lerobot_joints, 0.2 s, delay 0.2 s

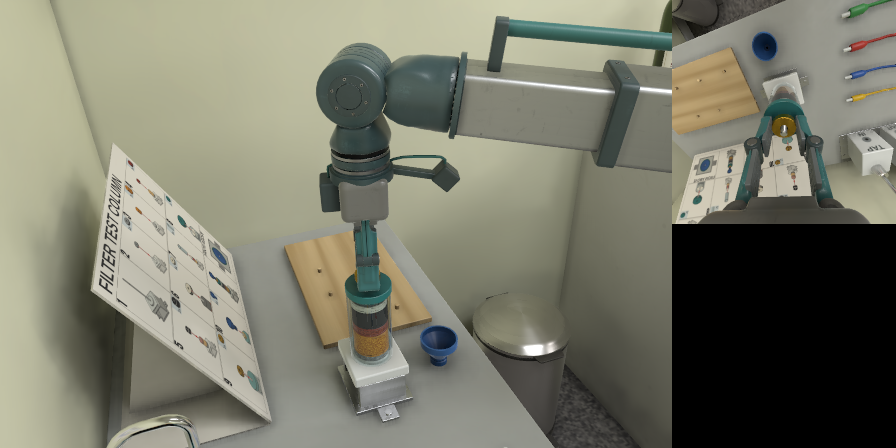R joints -61 97 114 114 0 -97 -14, 385 595 196, 0 0 -100, -97 26 0, 30. Torso joints 654. Camera -158 760 600, 84 -20 -51, -28 -96 -8
{"j1.pos": -60.7, "j2.pos": 96.6, "j3.pos": 113.7, "j4.pos": 113.7, "j5.pos": -0.1, "j6.pos": -96.5, "j7.pos": -14.5, "grip.pos": 31, "t1.pos": 654.3}

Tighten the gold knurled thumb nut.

{"j1.pos": -60.7, "j2.pos": 96.6, "j3.pos": 114.0, "j4.pos": 114.0, "j5.pos": -0.2, "j6.pos": -96.7, "j7.pos": 46.8, "grip.pos": 1, "t1.pos": 654.3}
